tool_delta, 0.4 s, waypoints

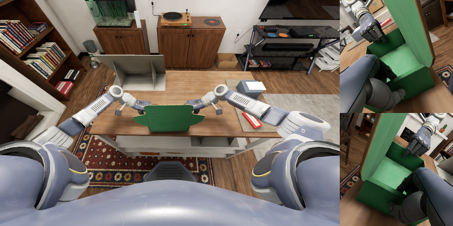R 108 610 340, -23 96 -15, -97 -23 1, 1, tips 17 36 123, 16 58 123, 7 46 60, -11 43 55, -22 42 51. L -122 612 335, 22 96 -16, -98 21 -3, 0, tips 17 -36 123, 17 -55 124, 6 -46 62, -10 -43 56, -22 -42 51. Base. Head 0 60. Camera 1484, 0 86 52, 100 0 0

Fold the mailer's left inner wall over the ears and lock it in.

R498494522502502501499t499504499i500498500m500499502r500500501l500500500 L500502506500502500500t504478491i503522489m500501501r500501501l500500500 B500500500 E501500
